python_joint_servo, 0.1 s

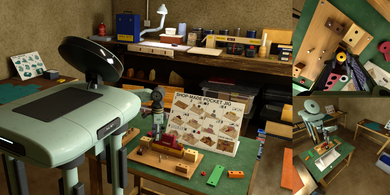R joints -53 98 69 126 70 102 159, 579 -68 940, -1 0 -100, 82 57 -1, 25. Torso joints 618. Base. Camera -629 -658 1691, 82 45 -36, 49 -87 2
arm.servo_j([-0.925, 1.706, 1.197, 2.194, 1.227, 1.786, 2.774])
arm.gripper.move(0.025)
torso.move(0.618)
base.move(0.000, 0.000, 0.000)

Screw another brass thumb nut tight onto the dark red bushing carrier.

arm.servo_j([-0.929, 1.712, 1.197, 2.193, 1.229, 1.776, 2.728])
arm.gripper.move(0.040)
